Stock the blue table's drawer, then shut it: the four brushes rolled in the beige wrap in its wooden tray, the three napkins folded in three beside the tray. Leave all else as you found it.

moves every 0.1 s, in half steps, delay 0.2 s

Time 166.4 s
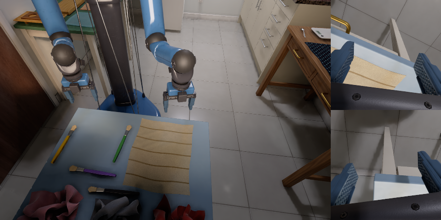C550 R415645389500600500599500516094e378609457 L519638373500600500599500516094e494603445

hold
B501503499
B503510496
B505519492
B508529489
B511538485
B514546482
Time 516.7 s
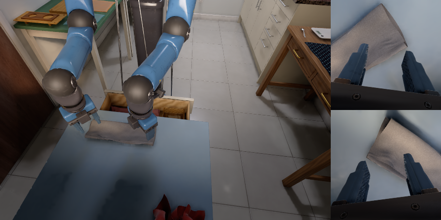C550 R437633346501599511582493556054e427573420 L488633341501599511569507428054e514572410

R507506507494534503500 L495506509494466499500
R505508510496532502500 L495508511496466498500
R505506508496532502500 L497506508496466498500
R505508508494534503500 L497508508496468498500
R507508507494534503500 L497508508494468499500
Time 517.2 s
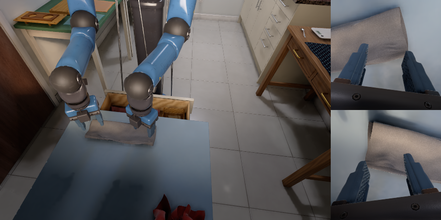C550 R438636348501600505597497524054e427575424 L486635343499600505590503457054e515575415

R507506507494534503500 L497506508494466499500
R505506508496534502500 L497506508496466498500
R505506508496530500500 L497506508496468498500
R504504504496518500500 L496504504496480500500
hold
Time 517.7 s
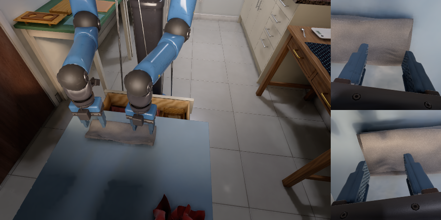C550 R440638350500600500600500493054e427577429 L485637346500600500599500487054e516577419

hold
hold
R500510502 L500512502
R500522502 L498524502502502498500
R500528502502500500500 L498528502
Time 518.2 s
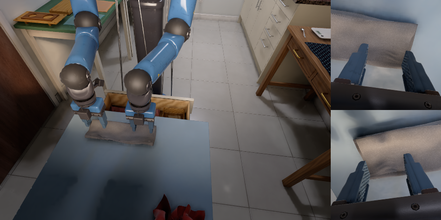C550 R440639350500600499600500490054e428577430 L485639346500600500600500490054e516577420

R502526500 L498526500
R502526500 L498526502
R502524500 L498524500
R500512500 L498514500
hold
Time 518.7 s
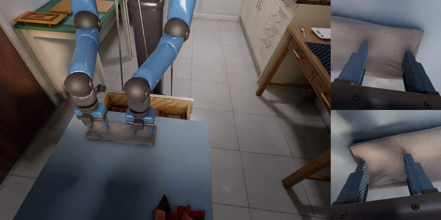C550 R441646351500600501599500490054e428577429 L485646346501600501599499489054e515577419

hold
R500500500
hold
R500502500 L500502500
R500504500 L500506502
R500504500 L500506500
R500506502 L500508502
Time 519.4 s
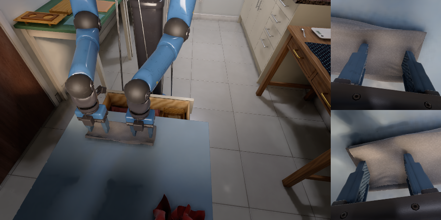C550 R441647351500600500600500490054e428577428 L484647346501600500599499489054e515576419

hold
R500506500500502500494 L500508500500500500495
R500508500
L500508502502500500494
hold
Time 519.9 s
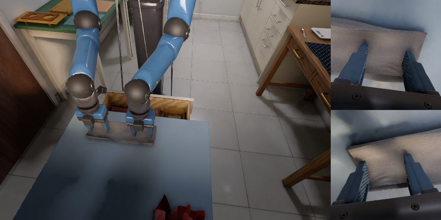C550 R441647351499600500599500489054e428577428 L484647346501600500599499489054e515576418

hold
hold
R500508502502500500495 L502510500500500500496
R502508502 L500510500
R504508500502500498495 L498508502500500500494
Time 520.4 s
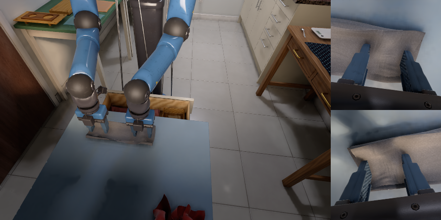C550 R441647351499600500599501489044e428577428 L484647346501600500599499489045e515576418

R504508500 L496508500
R504508502500500500494 L496508500502500500494
R506508501 L496510500
R508508501502500498495 L494508503500500502496
R508508499 L494508503
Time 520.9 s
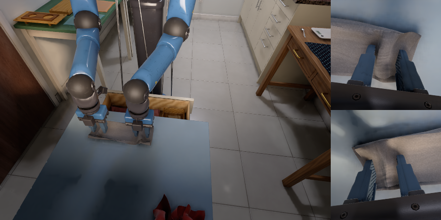C550 R441647351499600500599501489034e428577428 L483647346501600500599499489033e515576418

R506508499500500500494 L494510503500500500494
R506510499 L494510501
R506510501502498498495 L494508503502500500494
R506508501 L494508503
R506508501502500500495 L494510501502500502496
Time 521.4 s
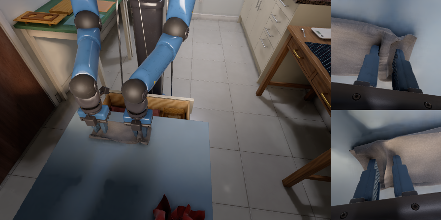C550 R443647350499600500599501489019e429576428 L482647346501600500599499489019e514576418

R506510501 L494510501
R506508501500500498495 L494510503500500500495
R506508501 L494510503
R506510499 L494510503502500502497
R506510499502500500497 L494510503
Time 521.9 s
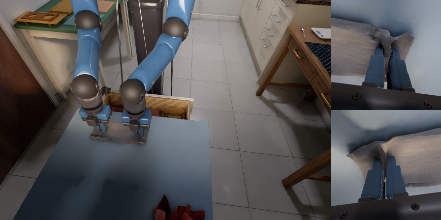C550 R444647350500600500599500490009e429576428 L481647346501600500599499489011e514576418

R506510501 L494510503500500500497
R506510501500500500497 L494508503
R506510501 L494510503502502502497
R504508502 L494510503
hold
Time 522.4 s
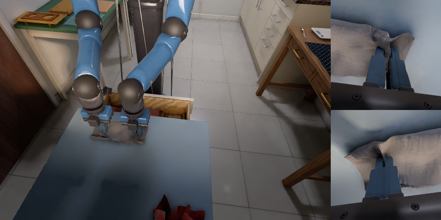C550 R446647350500600500599500490002e430576427 L479647347501600500599499489009e513576417

L498508502
R500510502502500500504
hold
hold
hold
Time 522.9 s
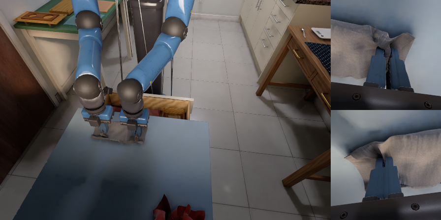C550 R446647350499600500599501490002e430576427 L479647347500600500599500489009e513576417

hold
R500508502502500498510
R498508502502500498524
R490508503
R484508504502500500515
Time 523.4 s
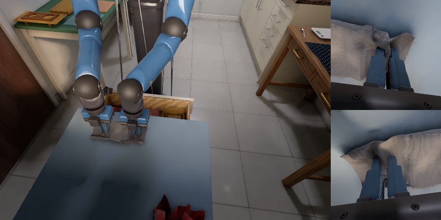C550 R446647350500600500599500490025e430576427 L479647347500600500599500489009e513576417

R482508504
R482508504500500500515
R480508504
R480508504
R482508504
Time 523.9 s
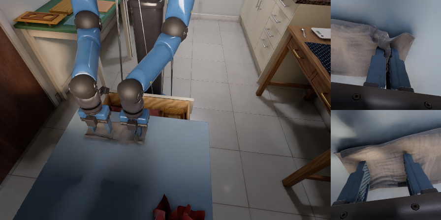C550 R442647350500600500599500490054e428576428 L479647347500600500599500489009e513576417

R482508504
R478508504
R472508505
R470508505
R470508505
